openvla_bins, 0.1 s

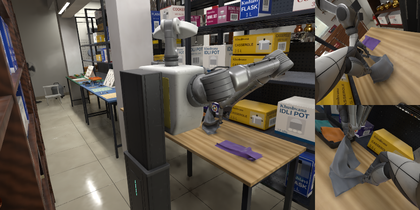R 431 107 1353, -11 93 36, 66 -20 72, 0, tips 17 41 136, 19 54 135, 7 49 68, -11 47 60. L 378 3 1458, 10 95 30, -31 -26 92, 0, tips 19 -53 133, 17 -66 135, 7 -49 67, -11 -47 60. Base. Camera 597, -6 -96 -28

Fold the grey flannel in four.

130 124 124 127 131 128 0 128 128 128 128 128 128 128 128 128 128 128 128 128 125 126 128 116 125 1 128 128 129 128 128 128 128 128 128 128 128 128 128 128 128
